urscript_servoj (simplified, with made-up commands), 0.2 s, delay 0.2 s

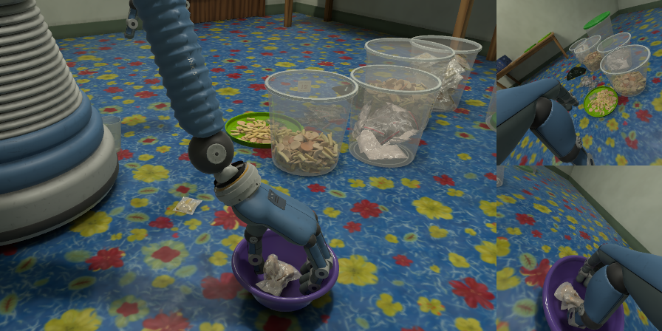R joints 33 27 7 23 -6 19 34, 415 -735 54, 0 0 -100, 72 -69 0, 71, tips 26 26 198, 37 123 199, 7 123 200, -22 124 194. L joints 86 3 37 108 27 67 -39, 503 17 405, 0 0 -100, -100 0 0, 154, tips 26 17 196, 37 -167 198, 7 -168 200, -22 -169 194. Torso joints 68. Camera -35 -1237 679, 50 71 -49, 82 -57 1
right: servoj([0.5751, 0.4747, 0.1273, 0.4083, -0.0963, 0.3392, 0.5854])
right: rq_move(138)
right: set_thumb([0.026, 0.026, 0.198])
right: set_index([0.037, 0.123, 0.199])
right: set_middle([0.007, 0.123, 0.200])
right: set_ring([-0.022, 0.124, 0.194])
left: servoj([1.4985, 0.0510, 0.6431, 1.8891, 0.4743, 1.1767, -0.6845])
left: rq_move(0)
left: set_thumb([0.026, 0.017, 0.196])
left: set_index([0.037, -0.167, 0.198])
left: set_middle([0.007, -0.168, 0.200])
left: set_ring([-0.022, -0.169, 0.194])
set_torso([0.068])

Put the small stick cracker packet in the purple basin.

right: servoj([0.7766, 0.5125, 0.0827, 0.7546, -0.0875, 0.5034, 0.5181])
right: set_thumb([0.027, 0.026, 0.198])
right: set_middle([0.007, 0.123, 0.201])
